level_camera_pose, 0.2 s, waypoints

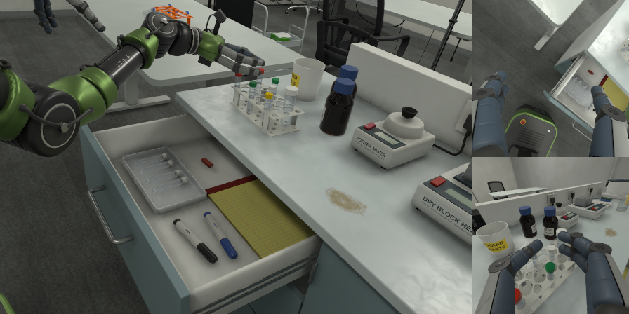R 81 306 865, 96 22 -16, -15 -5 -99, 24, tips 0 -21 145, 12 20 147, -12 20 147. L -348 272 904, 31 89 32, 91 -18 -38, 126, tips 0 75 145, 12 -74 147, -12 -74 147. Camera 590, 6 55 83, 99 -10 0
R520577466596522484485495401024t500500500i500500500m500500500 L413568476531589532591482462126t500500500i500500500m500500500

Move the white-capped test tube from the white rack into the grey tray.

R525585465596522484485495401024 L413568476531589532590482461126
